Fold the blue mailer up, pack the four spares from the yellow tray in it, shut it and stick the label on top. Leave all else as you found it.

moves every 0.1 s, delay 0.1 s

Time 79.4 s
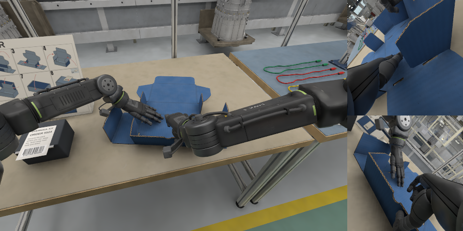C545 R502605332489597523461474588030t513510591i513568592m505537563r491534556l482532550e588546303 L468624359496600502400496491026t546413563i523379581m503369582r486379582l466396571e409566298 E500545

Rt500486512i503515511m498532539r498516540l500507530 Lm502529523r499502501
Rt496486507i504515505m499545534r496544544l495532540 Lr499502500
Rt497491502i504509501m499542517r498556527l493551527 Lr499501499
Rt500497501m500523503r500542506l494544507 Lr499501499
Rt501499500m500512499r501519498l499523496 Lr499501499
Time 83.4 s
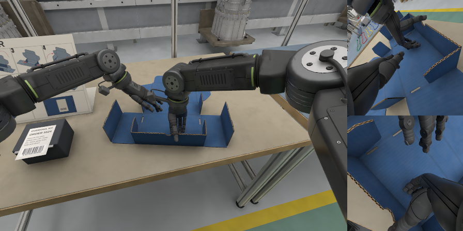C545 R503612335505574433493567574073t511488602i517573606m503575605r489573602l477575592e564540309 L471604359487599499401487492017t547413563i523381583m506386599r486378582l466396571e412555301 E500545

Lm499492492
L500500501
hold
Lt502501500i499500501
Lt515514508i497506507m499514511r500506505
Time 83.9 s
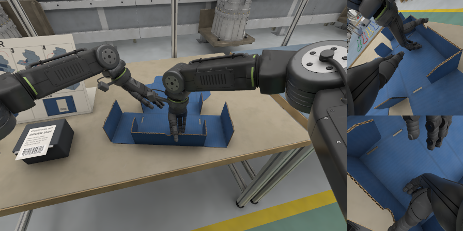C545 R503612335505574433493567574073t511488602i517573606m503575605r489573602l477575592e564540309 L471603360486599499401486492025t546413563i523380582m504372586r486378582l466396571e412554301 E500545

L500501501t519537523i493518516m499553519r501535519l502516512
Lt503562536i492525518m501583496r504573507l509551514
Lt467576535i493524515m502573466r506578471l514567490
Lt453561521i497515508r505550455l512551468
Lt458540504i498507503m500509476l510521469
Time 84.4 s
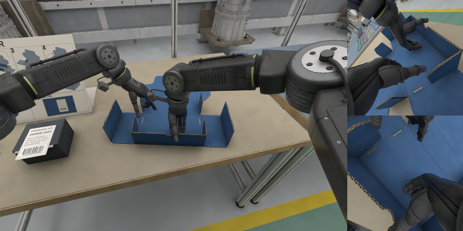C545 R503612335505574433493567574073t511488602i517573606m503575605r489573602l477575592e564540309 L471603360486599499401486492029t555471599i515404601m505454587r489451590l472447584e412554301 E500545

Lt479519497m501501492l505503486
Lt491508497m501500496l501500495
L500500503500500499500t497494500i500504501l501500496
L500498506500500496500t499490501i500505501m500500499
L500497510500501493500t500490501i500505501
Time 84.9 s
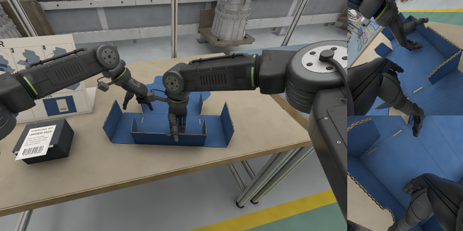C545 R503612335505574433493567574073t511488602i517573606m503575605r489573602l477575592e564540309 L471603360486599499401486492058t513508603i513413604m505463563r492467556l482467552e412554301 E500545

L500496512501501491500t500493501i500503500
L500495513501501491500t500494500i500500499
L500495513501501491500t500495500i500498499
L500496513500501491500t500496500i500497498
L500496513500500491500t500496500i500497498
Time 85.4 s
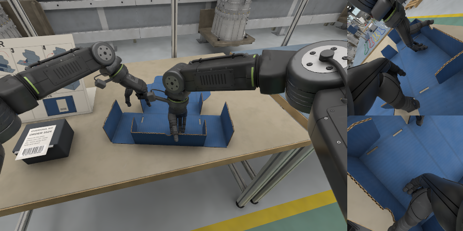C545 R503612335505574433493567574073t511488602i517573606m503575605r489573602l477575592e564540309 L471601364496600500400496493040t513495604i513423607m505463562r492467555l482468550e413556301 E500545

L500497513501500492500t500496500i500494498
L500498513501500492500i500492498
L500499512501500493500t500497500
L500500512500501494500t500496500
L500501512500500495500
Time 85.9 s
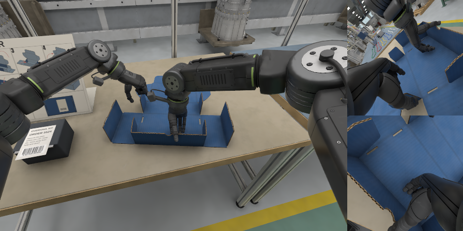C545 R503612335505574433493567574073t511488602i517573606m503575605r489573602l477575592e564540309 L471599368508600500400508494037t513491604i513418606m505463562r492467555l482468550e416559303 E500545

L500502512t500497500
L501502512501500497500
L500503511t500498500
L500504511
L500505510500500499500
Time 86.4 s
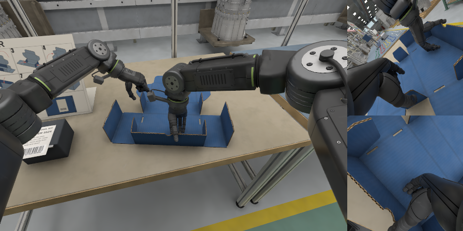C545 R503612335505574433493567574073t511488602i517573606m503575605r489573602l477575592e564540309 L471599373513599501401513494034t513487604i513417606m505463562r492467555l482468550e420560304 E500545

L500505510t500499500
L501505510t500499500
L501505510t500499500
L501506510t500499500
L500506509t500499500
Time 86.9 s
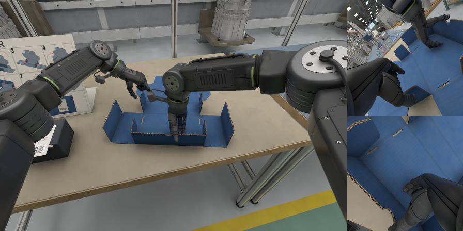C545 R503612334505574433493567574073t511488602i517573606m503575605r489573602l477575592e564540309 L472601376514599501401514494033t513485604i513417606m505463562r492467555l482468550e425561306 E500545

L501506508t500499500
L500506506t500499500
L501506505t500499500
L500506505t500499500
L500505505t500499500i500503501
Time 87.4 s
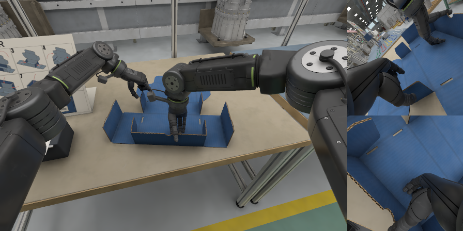C545 R503612334505574433493567574073t511488602i517573606m503575605r489573602l477575592e564540308 L472603379514599501401514494032t513484604i513417606m505463562r492467555l482468550e431561308 E500545

L500505505t500502500i500499500
Lt500498500i500502499
Lt500498500i500501499
Lt500498500i500501499
Lt500498500i500499499
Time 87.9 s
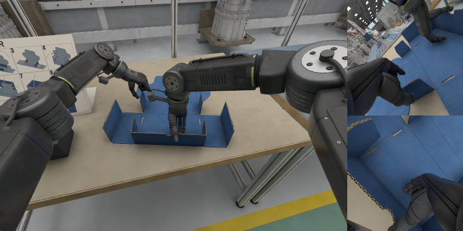C545 R503612334505574433493567574073t511488602i517573606m503575605r489573602l477575592e564540308 L472604380514599501401514494028t513483604i513421607m505463562r492467555l482468550e434562309 E500545

Li500497498
Lt500498500i500493498
Lt500498500i500492498
Lt500497500
hold
Lt500497500
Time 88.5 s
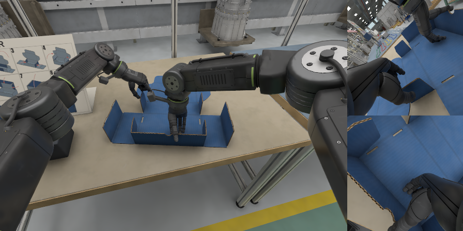C545 R503612334505574433493567574073t511488602i517573606m503575605r489573602l477575592e564540308 L472604380514599501401514494027t513480605i513418606m505463562r492467555l482468550e434562309 E500545

hold
Lt499497500
L500501502
Lt500498500
Lt500498500
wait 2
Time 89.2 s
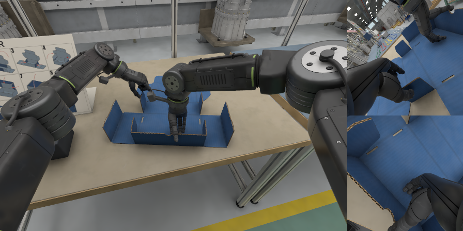C545 R503612334505574433493567574073t511488602i517573606m503575605r489573602l477575592e564540308 L472604380514599501401514494022t513475604i513416606m505463562r492467555l482468550e435562309 E500545

L500501500t500499500
Lt500498500
Lt500498500
Lt500498500
Lt500497500
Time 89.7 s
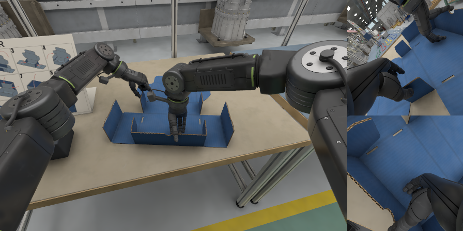C545 R503612334505574433493567574073t511488602i517573606m503575605r489573602l477575592e564540308 L472604380514599501401514494020t513472605i513416606m505463562r492467555l482468550e435562309 E500545

hold
Lt500497500
Lt500497500
Lt500497500
Lt500497500
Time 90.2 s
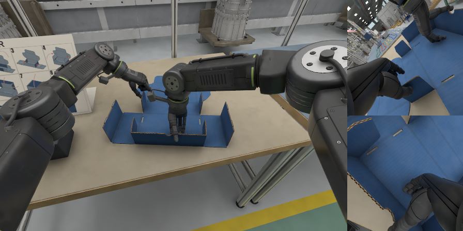C545 R503612334505574433493567574073t511488602i517573606m503575605r489573602l477575592e564540308 L472604380514599501401514494016t513469605i513416606m505463562r492467555l482468550e435562309 E500545

Lt500496500
Lt500496500
Lt500497499i500503501
Lt501490495i500512502m500500498r500499498l500499499
Lt502483492i501521502m500500497r500500497l500500498
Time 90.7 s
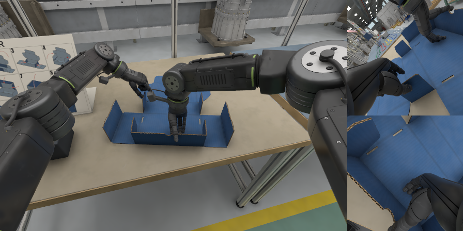C545 R503612334505574433493567574073t511488602i517573606m503575605r489573602l477575592e564540308 L472604380514599501401514494011t513464604i513418606m505463562r492467555l482468550e435562309 E500545

Lt502483492i501520501
Lt501490495m500500497r500500498l501500498
Lt500494498i500511498r500500498l501499498
Lt500491498i501518492m500500497r500500498
Lt500490498i501516493r500500498l500500498
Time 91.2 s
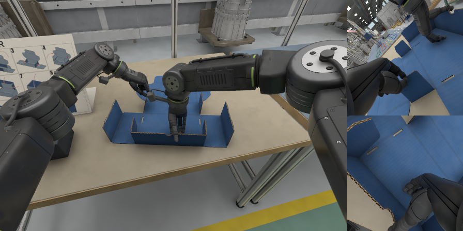C545 R503612334505574433493567574073t511488602i517573606m503575605r489573602l477575592e564540308 L472604380514599501401514494000t515449598i514440607m505463558r492466552l483467547e435562309 E500545

Lt501489496m500500498r500500498l500500498
Lt501489494m500500498r500500498
Lm500500498r500499498l500500498
L500500501501500500500l500499498
L500498497504500500500
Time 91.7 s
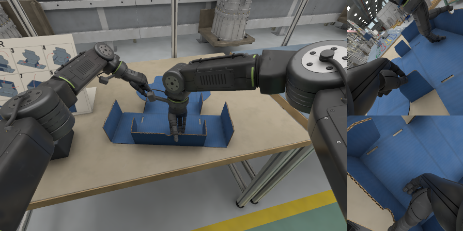C545 R503612334505574433493567574073t511488602i517573606m503575605r489573602l477575592e564540309 L472604380514599501401514494000t514447599i513439605m505461556r492466549l482467544e435562309 E500545

L499496492508500500500e457499488
L499494484512500499500r499499499l500499499e440499479
L499493477516500499500
L499495471519500498500
L499497468521501498500
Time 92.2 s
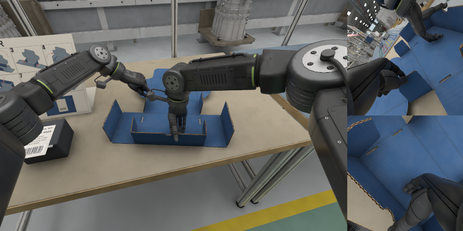C545 R503611334505574433493567574073t511488602i517572606m503574605r489573602l477575592e564539308 L471602376513598514401514496000t514446599i513438605m505460556r491465547l482465543e420561304 E500545

L500500466522501498500
L500504466522501498500
L500507467522501499500t503490494r500499499
L500511468522501499500e465504467
L500514470521501499500
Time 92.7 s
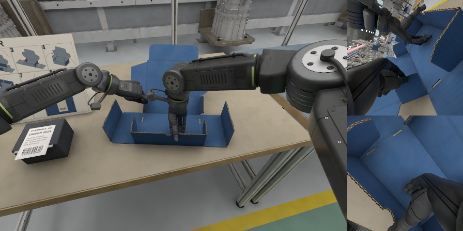C545 R503611334505574433493567574073t511488602i517572606m503575605r489573602l477575592e564540308 L471602365514589543401516500000t514446599i512438605m505460556r491464547l482465542e400563291 E500545

L500517472520501499500
L500519476519501499500
L500519479518501499500t502488493m500501498
L500518484515501499500
L501515488512501499500
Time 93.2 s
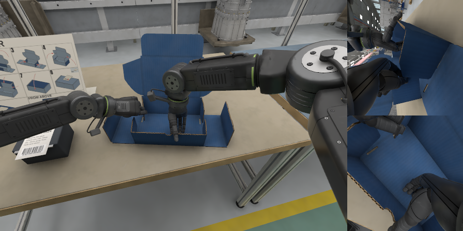C545 R503611335505574433493567574073t511488602i517572606m503575605r489573602l477575592e564540309 L471608357515574565401516505000t514447600i512439605m505461555r491464547l482465542e390565281 E500545

L501512493510501500500
L502510496510501500500
L504509499511500500500t502486491i503516496
L506510499511500500500
L508511499510501500500
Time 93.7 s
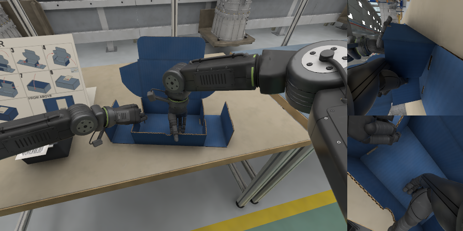C545 R503611335505574433493567574073t511488602i517572606m503575605r489573602l477575592e564540309 L471610355516564575402516507000t514447600i513439605m505461555r491464547l482465542e388567278 E500545

L507511498508501501500t501491495
hold
Rt502519503i500502499m500501500
Rt501517503m500502500 L500509499505501500500
Rt501514502i500504499m500503500
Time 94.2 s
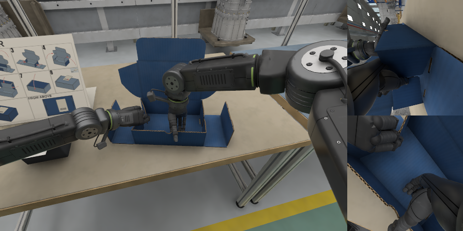C545 R503612335505574433493567574067t512492603i517571606m503573605r489573602l477575592e564540309 L473611355516561578401515508000t514449601i513440605m505461555r491464547l482465542e389571277 E500545

Rt501510502i500506500
Rt501509502
R501509498t500508502i500506500m500504501
R502504498t500507502i500508500m500506501r500503500l500502499
R503492498t500506502i500509500m500508501r500506500l499505498
R506472499t500506501i500510499r500508500l500506498e506481494
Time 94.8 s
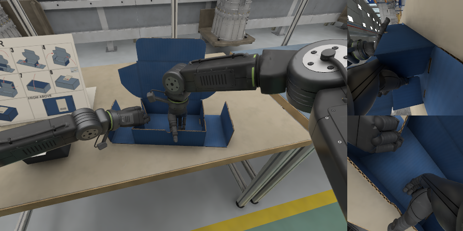C545 R503612334505575434493566575068t512492603i517571606m503573605r489575602l477576591e564539308 L474611355516560579402516508000t514449601i513441605m505461555r491464547l482465542e389572277 E500545

R513452500501498501500t501506501i500510499m500508500l500503499e512465488
R523439503507494505500l500502499e527457482
R532440506514488509500t500501500i500501500m500501500
R540453510521482513500
R544468513525478515500m500499500
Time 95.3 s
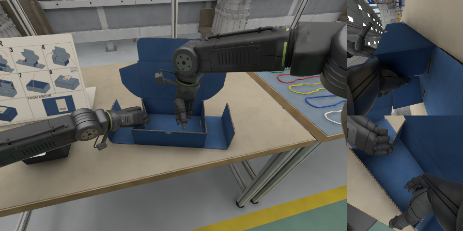C545 R510594335505580440485560579070t513498605i517582605m503582605r489581602l477581589e571528303 L474611354516560579402516509000t514449601i513440605m505461555r491464547l482465542e388572276 E500545

R545480514527476516500l500499501 L498508500
R545486514528475517500t500499500
R545489514529475517500l500501500
R546491514529475517500l500501500
R547492514529475517500
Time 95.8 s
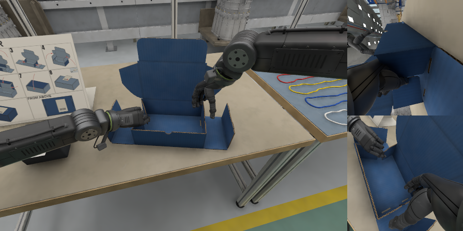C545 R527587342499597474449522583071t513497604i517581605m503581605r489581602l477581589e597529291 L474611354517559579402516509000t514449601i513440605m505461555r491464547l482465542e388572276 E500545

R549494514529475518500
R554496514529475518500
R561500513528478518500
R571507511526481518500
R578513508523486517500
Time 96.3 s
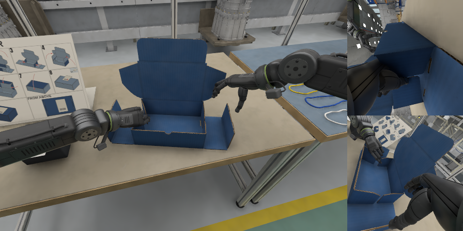C545 R546585348479597508424478562071t513497604i517581605m503581605r489581602l476582589e618544275 L473611354517559579402516509000t514449601i513440605m505461555r491464547l482465542e388572276 E500545

R582520504518491516500
R574521500513496513500
R551516499
R527509499
hold
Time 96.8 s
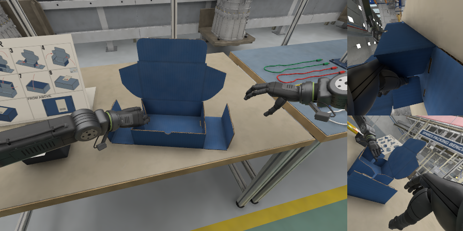C545 R572591350460589524425453547071t513497604i517581605m503581605r489581602l476582589e627558260 L473611354517559579402516509000t514449601i513440605m505461555r491464547l482465542e388572276 E500545

hold
hold
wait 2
Rt500499500i499501500m500490498r500496500
Rt500496500i498504500m500473490r500479496l501488503
Rt500494499i496507499m501460471r501459480l504465499
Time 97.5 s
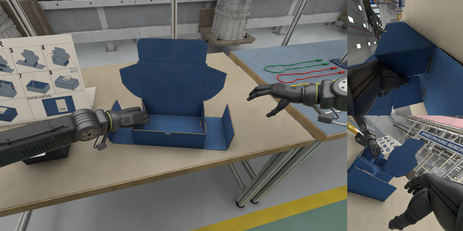C545 R574592350460588524425453547069t513497604i517582605m503575604r489579602l477581589e627559259 L473611354517559579402516509000t514449601i513440605m505461555r491464547l482465542e388572276 E500545

Rt500494499m502469465r502459460l506452478
Rt500496499i498503499m502484469r502477461l504466460
Rr501493475
Rl500501482
Rr500499497l501500496
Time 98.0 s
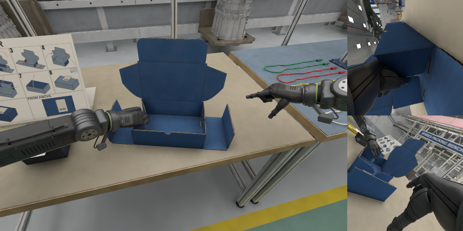C545 R574592350460588524425453547060t512490603i513589604m506537563r491534558l482532554e627559259 L473611354517559579402516509000t514449601i513440605m505461555r491464547l482465542e388572276 E500545

R497503497t500504501i499496501r500500498l501500497
R493512491499501498500t500508500i499491499
R489522488498501496500t500511496i500490496
R488529490497499495500t500512490i500488489e500499502
R487531494497496494500t500512487i500489488e496503510
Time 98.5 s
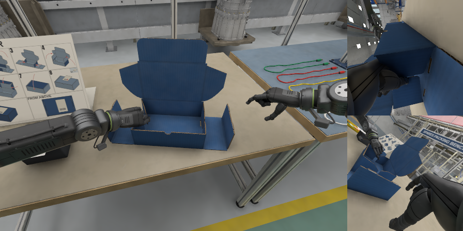C545 R572596348462589524425455548044t513500602i513578602m506537563r491534556l482532550e628559258 L473611354517559579402516509000t514449601i513440605m505461555r491464547l482465542e388572276 E500545

R486531497497493494500t500509493i500494496e494503516
R483531498497491494500t500511498i501490498m500500498r500500498l500501499
R481528499497490494500t500500499i500498498m499500500r501500500l500501500
R479525500497491495500t500504498i500496498m500500499r500500499
R477520500498494496500t500498497i500503498m500500501r500500501l500500501
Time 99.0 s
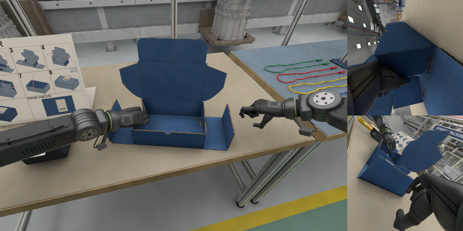C545 R567608347467593517417463542025t513512593i513565592m505537562r492534555l482533550e626560263 L474611354517559579402516509000t514449601i513440605m505461555r491464547l482465542e388572276 E500545

R475516501
R472513501499499498500
R471512502499500497500
R470512502498500496500
R470512502498500494500
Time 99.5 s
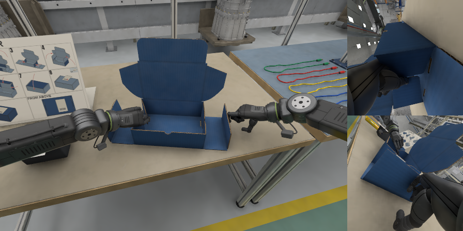C545 R557614347470594513414467539028t513511590i513567591m505537563r492534556l482533550e622562269 L474611354517559579402516509000t514449600i513440605m505461555r491464547l482465542e388572276 E500545

R471513502497500493500e487493522
R473514502497500492500i500501500
R476513501496500491500
R480511501497500492500
R484507501498500494500
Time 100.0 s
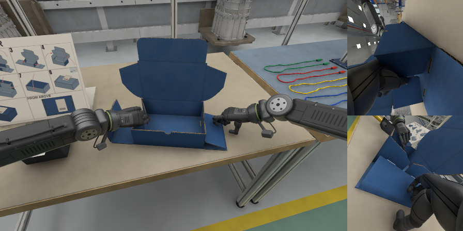C545 R547619348479597509412477541027t513511590i513566590m505537563r492534556l482533550e618560277 L473610354517559579402516509000t514449600i513440605m505461555r491464547l482465542e388572276 E500545

R486505501i499503502
R488504500i499504502
R490503500500500501500i499505503
R494502499502500506500t501499500
R496499499505500511500i499506503
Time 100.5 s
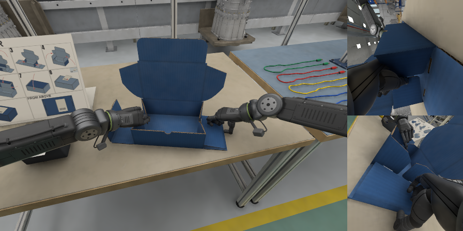C545 R543619349482598509411480541027t512511590i513566591m505537563r492534556l482533550e615558282 L474611354517559579402516509000t514449600i513440605m505461555r491464547l482465542e388572276 E500545

R499496499506500514500
R499492499507500515500t502500500i500503501
R498486500506500513500t502507499i501493499m500500499r500500499l500500499
R496481500505500510500t502514497i502485496m500500497r500500497l500500498
R493477500504500508500t503521495i503479493l501500498
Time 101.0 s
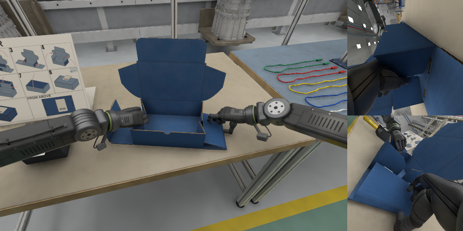C545 R542616348466593515415463538029t511510591i513568592m505537562r492534555l482533550e618564277 L473610354517559579402516509000t514449600i513440605m505461555r491464547l482465542e387572276 E500545

R489476500503500507500t503517496i502488496m500500497l501500498
R486476500503500507500t503510498i500500501m500500497r500500498l501500498e500495501
R484477500502500506500t503502500i498509504r500500498e499496502
R483477500503500506500t503499501i498511504m500500497r500500498l500500498e499497502
R483481500502500506500t503497500i498509502m500500505r500501503l500500503e498499503
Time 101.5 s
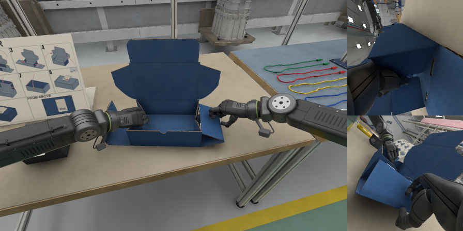C545 R540608349458589519419454537018t511517590i514558590m505537557r492533551l483533547e619564275 L473611354516559579402515509000t515450601i513440605m505461555r491464547l482465542e387572275 E500545

R486487500t502494500i499509501m500500505e498500503
Rt502496499i499508500m500500505
Rt501497499i499505500r500500502
Rt503499499i500500499
Ri500498500
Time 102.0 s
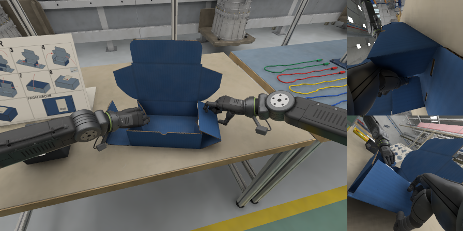C545 R536604349454587520421450536031t512509591i513570591m505536562r492534555l482533550e619564276 L473611354516559579402515509000t515449601i513440605m505461555r491464547l482465542e388572275 E500545

L500500500500500500500
hold
Rt500501499
hold
Rt499502499
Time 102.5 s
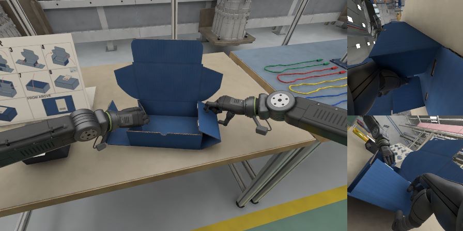C545 R536604348454587520421450536030t515509591i513568591m505536562r492534555l482533550e619564275 L473611353516559579402515509000t515449601i513440605m505461555r491464547l482465542e388572275 E500545

hold
L500502500
R500499499t499501499 L499504500502500500500
R500498498 L499506499503500500500
Rt499501499
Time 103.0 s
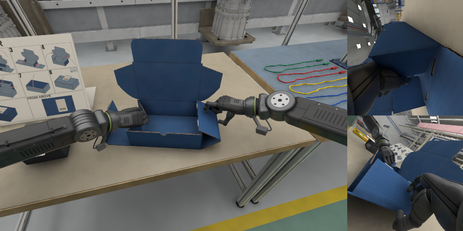C545 R536604348454587520421450536028t514511590i513568591m505536562r492534555l482533550e619564275 L473611354516558580402515509000t515449601i513440605m505461555r491464547l482465542e388572275 E500545

hold
Rt499500499
L499506500502501500500
hold
Rt500499500
